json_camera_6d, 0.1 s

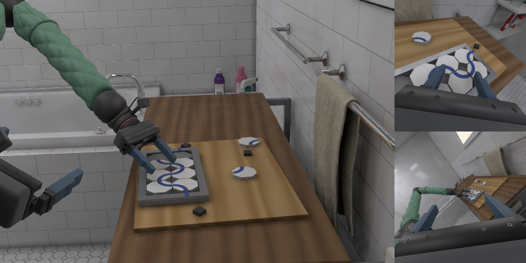R -214 34 638, 29 -26 92, 88 46 -15, 110. L -90 78 1190, 66 68 -31, -64 30 -71, 67. Base. Camera 1404, -4 -93 -36
{"right": {"position": [-0.214, 0.034, 0.638], "rotation": [0.384, -0.849, -0.362, 0.876, 0.459, -0.149], "gripper": 0.110}, "left": {"position": [-0.090, 0.078, 1.190], "rotation": [0.391, -0.670, -0.631, -0.636, 0.298, -0.711], "gripper": 0.067}, "base": [0.000, 0.000, 0.000]}

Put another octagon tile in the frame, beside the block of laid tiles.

{"right": {"position": [-0.214, 0.034, 0.638], "rotation": [0.383, -0.849, -0.363, 0.876, 0.459, -0.149], "gripper": 0.110}, "left": {"position": [-0.055, 0.070, 1.192], "rotation": [0.398, -0.666, -0.631, -0.630, 0.301, -0.716], "gripper": 0.075}, "base": [0.000, 0.000, 0.000]}
